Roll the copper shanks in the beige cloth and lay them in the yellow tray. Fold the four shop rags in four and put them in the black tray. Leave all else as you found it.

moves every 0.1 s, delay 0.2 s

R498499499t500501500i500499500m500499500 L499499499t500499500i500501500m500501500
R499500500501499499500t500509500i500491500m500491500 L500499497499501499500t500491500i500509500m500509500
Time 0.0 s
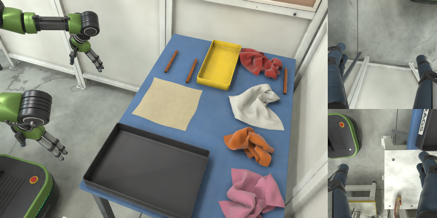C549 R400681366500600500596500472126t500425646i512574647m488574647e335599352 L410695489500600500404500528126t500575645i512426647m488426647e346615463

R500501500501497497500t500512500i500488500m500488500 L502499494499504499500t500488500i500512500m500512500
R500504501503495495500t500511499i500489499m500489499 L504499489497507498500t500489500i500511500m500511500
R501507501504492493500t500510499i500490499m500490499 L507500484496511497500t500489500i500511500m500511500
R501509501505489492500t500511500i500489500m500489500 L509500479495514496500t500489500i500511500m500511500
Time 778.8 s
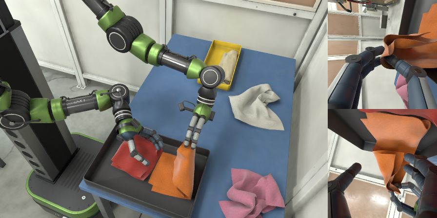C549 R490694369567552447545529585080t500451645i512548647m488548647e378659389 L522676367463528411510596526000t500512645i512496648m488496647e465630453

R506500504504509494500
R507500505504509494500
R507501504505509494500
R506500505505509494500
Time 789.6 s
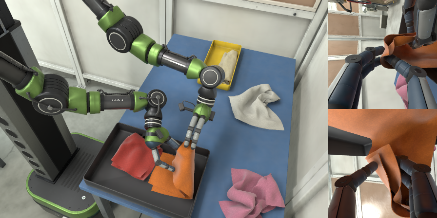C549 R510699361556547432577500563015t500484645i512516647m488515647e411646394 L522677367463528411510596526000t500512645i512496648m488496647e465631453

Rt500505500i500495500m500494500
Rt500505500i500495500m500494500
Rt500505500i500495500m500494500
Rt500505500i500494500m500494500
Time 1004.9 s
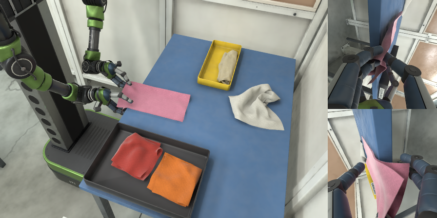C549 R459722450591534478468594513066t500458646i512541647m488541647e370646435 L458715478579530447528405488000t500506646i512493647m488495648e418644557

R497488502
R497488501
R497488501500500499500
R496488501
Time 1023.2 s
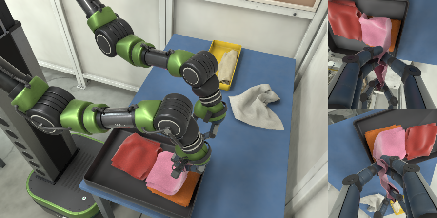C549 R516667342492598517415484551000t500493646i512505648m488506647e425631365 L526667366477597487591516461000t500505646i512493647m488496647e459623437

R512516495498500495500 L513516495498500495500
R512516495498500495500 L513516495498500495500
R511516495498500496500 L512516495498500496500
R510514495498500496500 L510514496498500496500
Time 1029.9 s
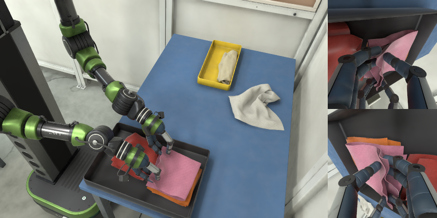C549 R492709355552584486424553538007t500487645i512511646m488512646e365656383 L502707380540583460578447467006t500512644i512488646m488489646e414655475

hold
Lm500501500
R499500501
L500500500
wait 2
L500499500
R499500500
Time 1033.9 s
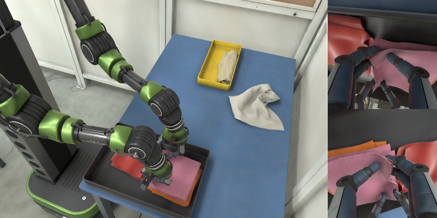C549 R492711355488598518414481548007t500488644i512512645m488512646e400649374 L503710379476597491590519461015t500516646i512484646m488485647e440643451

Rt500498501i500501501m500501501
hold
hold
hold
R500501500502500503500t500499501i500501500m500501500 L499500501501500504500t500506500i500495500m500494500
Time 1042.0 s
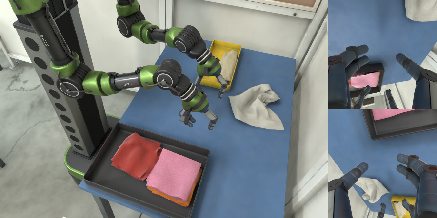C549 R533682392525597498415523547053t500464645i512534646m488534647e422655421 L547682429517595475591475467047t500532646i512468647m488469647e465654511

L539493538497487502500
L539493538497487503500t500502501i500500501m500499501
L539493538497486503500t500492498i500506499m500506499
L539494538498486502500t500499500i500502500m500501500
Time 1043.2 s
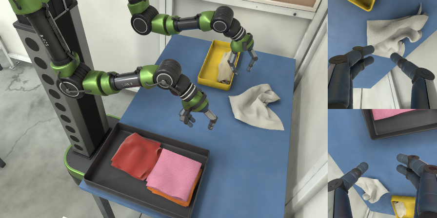C549 R533682392525597498415524547053t500464645i512534646m488534647e422655421 L585679463519595473598483509030t500524645i512477646m488477647e481650511

L541517529498489502500
L541519529498489502500
L541519529499490502500
L535516525499491502500
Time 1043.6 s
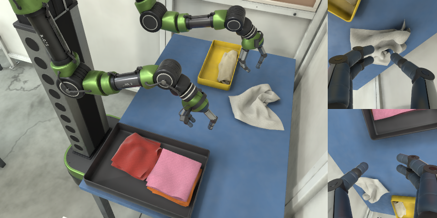C549 R533682392525597498415524547053t500464645i512534646m488534647e422655421 L599684472518595473597487522030t500524645i512477646m488477647e491647512

L527512519499493501500
L516507512
hold
hold
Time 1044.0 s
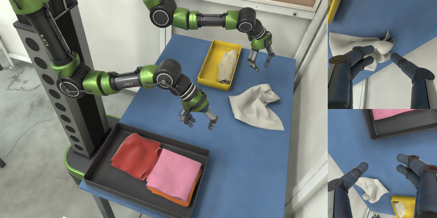C549 R533682392525597498415523547053t500464645i512534646m488534647e422655421 L611690481518595474594491532030t500524645i512477646m488477647e501641512

hold
hold
hold
L499499499499497500500t500508500i500492500m500492500
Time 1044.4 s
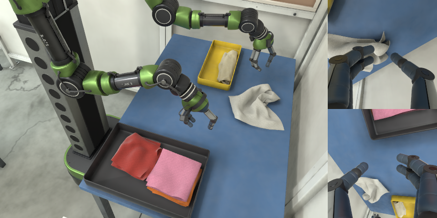C549 R532682392525597498415524547053t500464645i512534646m488534647e422655421 L613691482519595474594491533030t500524645i512477646m488477647e502640512

L499500498499494499500
L499500496497490498500t500507500
L499501494497488498500
L499501493496486497500
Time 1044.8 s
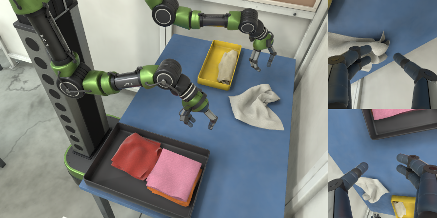C549 R533682392525597498415523547053t500464645i512534646m488534647e422655421 L614691482520594474592491537043t500531646i512471646m488471647e502640512

L499501493496485497500
L499501493496484497500
L499501493496484497500
L499501493495484497500
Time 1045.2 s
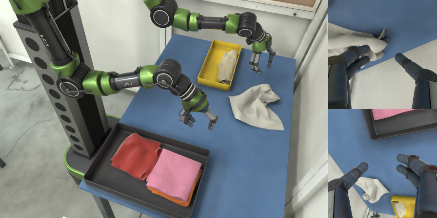C549 R533682392525597498415524547053t500464645i512534646m488534647e422655421 L614692480527592473585490552046t500532645i512469646m488469647e501641511

L499502493495484497500
L499501493496484498500
L499501493496484498500
L499501493496484497500
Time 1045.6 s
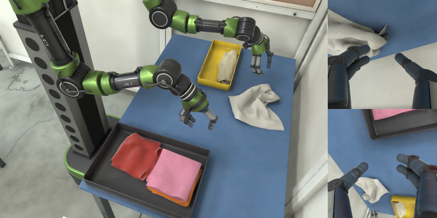C549 R533682392525597498415523547053t500464645i512534646m488534647e422655421 L614693477535590474574491567046t500532645i512469646m488469647e500641509

L499501493496484497500
L499501492496484497500
L499501493496484497500
L500501493496484497500
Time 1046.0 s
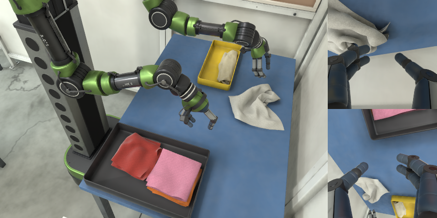C549 R533682392525597498415523547053t500464645i512534646m488534647e422655421 L614693475542588477561492579046t500532645i512469646m488469647e499641507

L500501493495485497500
L500501493495485497500
L499502493496484498500
L499501492496484498500
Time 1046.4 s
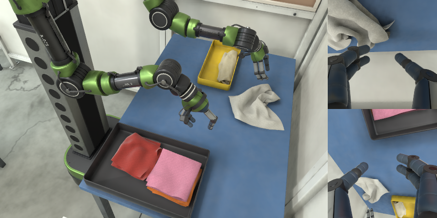C549 R533682392525597498415523547053t500464645i512534646m488534647e422655421 L615694473549585480545495589046t500532645i512469646m488469647e500640504

L499501493496485498500
L499500494496487498500
L499500495497490498500
L499499497498493499500
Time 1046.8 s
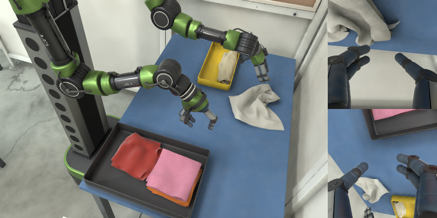C549 R533682392525597498415523547053t500464645i512534646m488534647e422655421 L615695470554583485529498596046t500532645i512469646m488469647e502637500

hold
hold
hold
hold
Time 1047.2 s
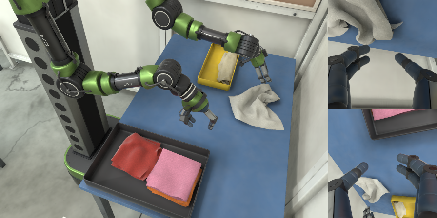C549 R533682392525597498415523547053t500464645i512534646m488534647e422655421 L615695469556582488521500598046t500532645i512469646m488469647e504636499

R499502500 L499502501
R499508500e501509500 L499508501e502507499
R499517500e501518500 L499517501e502516499
R499525501e501525500 L499525500e502524499
R499529501e501528500 L499528500e502526499
R499527501e502528500 L499526500e501527499
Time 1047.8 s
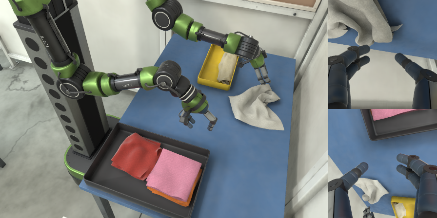C549 R532685392525597498415524547053t500464645i512534646m488534647e422657421 L615697469556582488521500598046t500532645i512469646m488469647e504638498

R499520500e502523499 L499519500e501523499
hold
hold
hold
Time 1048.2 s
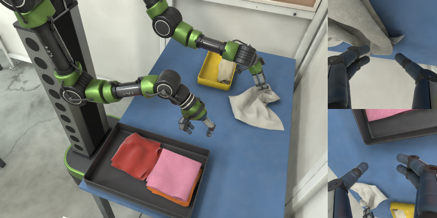C549 R532694392525597498415523547053t500464645i512534646m488534647e422666421 L615706469556582488521500598046t500532645i512469646m488469647e504647498

hold
L500503500
L502505500
L505509500501500499500
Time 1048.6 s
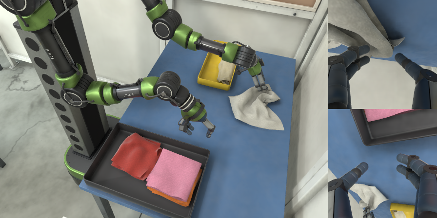C549 R532694392525597498415524547053t500464645i512534646m488534647e422668421 L615707469556582488521500598046t500532645i512469646m488469647e504648498

L506511499
L506512499
L504510499
hold
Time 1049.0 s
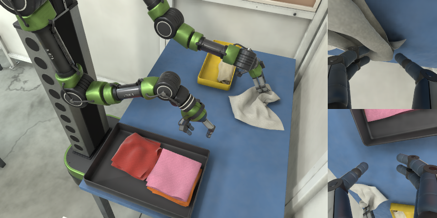C549 R533694392525597498415524547053t500464645i512534646m488534647e422668421 L617710469556582488521499598046t500532645i512469646m488469647e506646497

hold
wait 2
Lt500496500i500504500m500504500
Lt500495500i500505500m500505500
Lt500495500m500505500
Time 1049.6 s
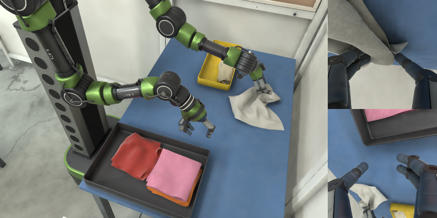C549 R532694392525597498415524547053t500464645i512534646m488534647e422668421 L618712469556582488521499598046t500532645i512469646m488469647e508644496

Lt500495500i500505500m500505500
Lt500495500i500504500m500505500
Lt500495500i500505500m500505500
Lt500495500i500504500m500505500
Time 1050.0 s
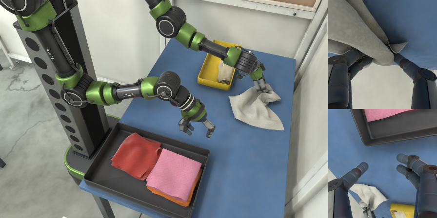C549 R532694392525597498415523547053t500464645i512534646m488534647e422668421 L618712469556582488521499598035t500527645i512474646m488474647e508644496

Lt500495500i500504500m500505500
Lt500495500i500505500m500505500
Lt500495500m500505500
Lt500495500i500505500m500505500
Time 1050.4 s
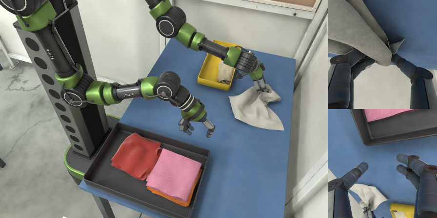C549 R532694392525597498415523547053t500464645i512534646m488534647e422668421 L618712469556582488521499598024t500521646i512479646m488480647e508644496

Lt500495500i500505500m500505500
Lt500495500i500505500m500505500
Lt500495500i500505500m500506500
Lt500494500i500505500m500506500
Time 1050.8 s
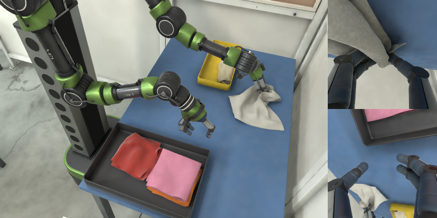C549 R532694392525597498415523547053t500464645i512534646m488534647e422668421 L618712469556582488521499598013t500515646i512484647m488485647e508644496

Lt500494500i500505500m500506500
Lt500494499i500506500m500507499
Lt500493499i500506500m500508499
Lt500493499i500507499m500508499
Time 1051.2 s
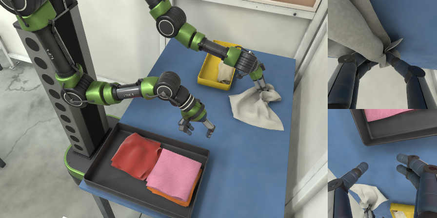C549 R532694392525597498415523547053t500464645i512534646m488534647e422668421 L618712469556582488521499598004t500510646i512489647m488490648e508644496

Lt500497499i500508499m500508499
Lt500495498i500504498m500506498
Lt500486493i500510495m500512494
Lt500477489i500516492m500518491
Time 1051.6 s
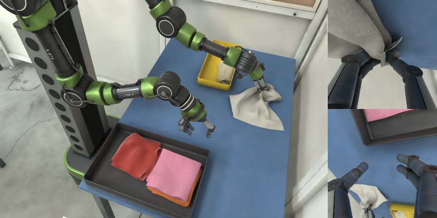C549 R532694392525597498415523547053t500464645i512534646m488534647e422668421 L618712469556582488521499598001t500510648i512492648m488493649e508644496

Lt500472485i500521490m500523488
hold
Lt500473485
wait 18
R499498501 L499498500
R499494501e501494500 L499494500e502493500
R499488500e501488500 L499487500e502486500
R499480500e502480500 L499479501e502478500
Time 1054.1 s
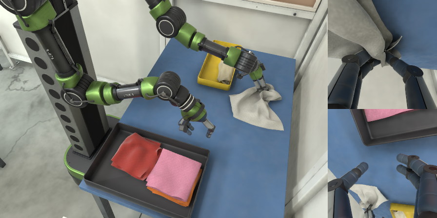C549 R532694392525597498415523547053t500464645i512534646m488534647e422668421 L618712469556582488521499598000t500509647i512492647m488493649e508644496

R499473500e502475499 L499472501e501474500
R499467500e503473499 L499466501e500473501
R499467500e503472499 L499467501e500473500
R499469500e503473499 L499469500e501472500
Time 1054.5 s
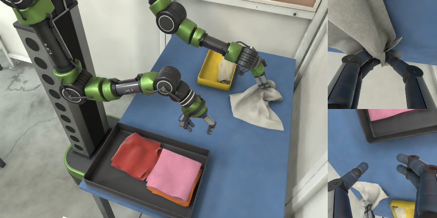C549 R532688392525597498415523547053t500464645i512534646m488534647e422663421 L618706469556582488521499598000t500509647i512492647m488493649e508639496

R499473501e502473500 L499473500e502472499
R499473501e502473500 L499473500e502472499
R499474501e501473500 L499474500e502472499
R499473500e502473500 L499472501e501472500
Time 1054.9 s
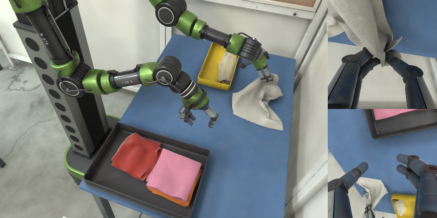C549 R532678392525597498415524547053t500464645i512534646m488534647e422654421 L618696469556582488521499598000t500509647i512492647m488493649e507631497

R499474500e501473500 L498473501e502472500
R499473500e502473500 L499472501e502471500
R499473500e502473500 L499473500e502471499
R499473500e502473500 L499472500e502472499
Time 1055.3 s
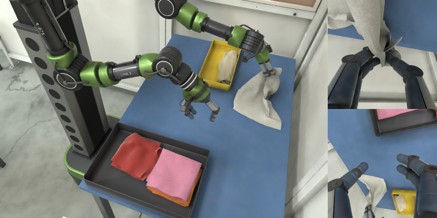C549 R532669392525597498415524547053t500464645i512534646m488534647e422646421 L618687469556582488521499598000t500509647i512492647m488493649e507623497

R499473501e502473500 L499473500e502472499
R499473501e502473500 L498473501e502472500
R499473501e502473500 L498473501e502471500
R499473500e501472500 L499473501e502471499
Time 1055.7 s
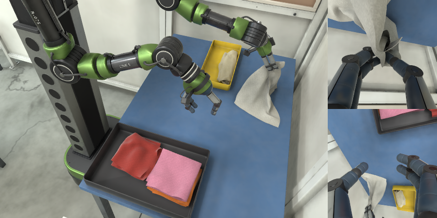C549 R533661392525597498415523547053t500464645i512534646m488534647e422637421 L618679469556582488521499598000t500509647i512492647m488493649e507614497

R499475500e501473500 L499474500e503470499
R499479500e500473500 L499478500e504469498
R499486500e500480500 L499485500e504476498
Re500488500 Le503485499
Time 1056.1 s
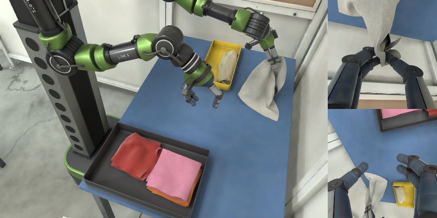C549 R533653392525597498415524547053t500464645i512534646m488534647e422628421 L618671469556582488521499598000t500509647i512492647m488493649e507605497

hold
hold
hold
hold
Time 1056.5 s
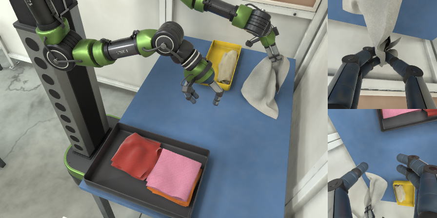C549 R533650392525597498415524547053t500464645i512534646m488534647e422623421 L618668469556582488521499598000t500509647i512492647m488493649e508600496

L498498501
hold
hold
hold
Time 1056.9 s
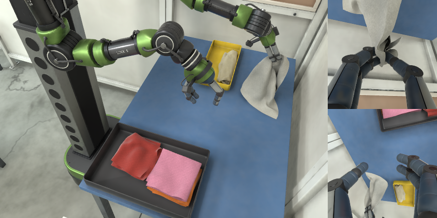C549 R533650392525597498415524547053t500464645i512534646m488534647e422623421 L618668469556582488521499598000t500509647i512492647m488493649e508600496

hold
R498499502502501499500t500506500i500494500m500494500 L497490499500503500500
R497498503504501498500t500512500i500488500m500488500 L495481498500505501500
R495498504507502496500t500502500i500498500m500498500 L492467496500509502500
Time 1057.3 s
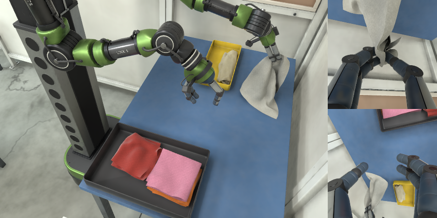C549 R533650392525597498415523547052t500465645i512534646m488534647e422623421 L618668469556582488521499598000t500509647i512492647m488493649e508600496

R494498505509502495500t500510498i500493499m500492498 L490456495501511503500
R494498505511503494500t500504500i500496500m500495500 L489450494501513503500
R494498506512503494500t500509498i500493499m500493499 L488447493501514503500
R495498505512503494500t500501501i500499501m500499501 L487449493501514503500
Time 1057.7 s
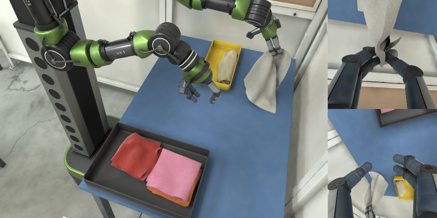C549 R532650393529595505417523551034t500474645i512526646m488525646e420624421 L615658467553583483531499595000t500509647i512492648m488493649e504604499

R495499506512503494500t500504499i500497499m500497499 L485451492501514503500
R494499506512503494500t500510497i500492498m500492498 L482456492501514503500
R494499506512503494500t500498500i500500501m500501500 L479459491501514503500
R494498506511503494500t500495502i500502501m500503501 L476462491501516503500
